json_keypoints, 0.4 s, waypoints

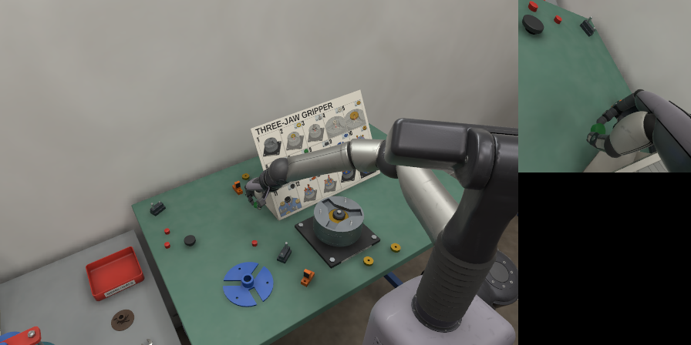R 642 -5 919, 0 -1 -100, 95 30 0, 5, tips 13 27 104, 13 53 105, 5 37 55, -8 35 49. Base. Camera -87 348 1721, 68 -35 -64, -49 -87 -5
{"arm": {"points": [641.3, -3.9, 1039.2, 629.4, -8.6, 919.2, 653.7, -0.8, 919.2], "thumb": [13.1, 26.8, 103.9], "index": [13.1, 52.8, 104.7], "middle": [5.5, 37.0, 55.2], "ring": [-8.3, 34.9, 49.2]}, "base": [0.0, 0.0, 0.000]}

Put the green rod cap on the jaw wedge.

{"arm": {"points": [564.8, -35.4, 1095.3, 556.8, -41.6, 975.3, 574.8, -32.9, 975.4], "thumb": [14.1, 34.3, 102.0], "index": [14.2, 44.8, 102.8], "middle": [5.5, 37.0, 54.2], "ring": [-8.3, 35.9, 48.2]}, "base": [-0.1, 0.0, -0.001]}
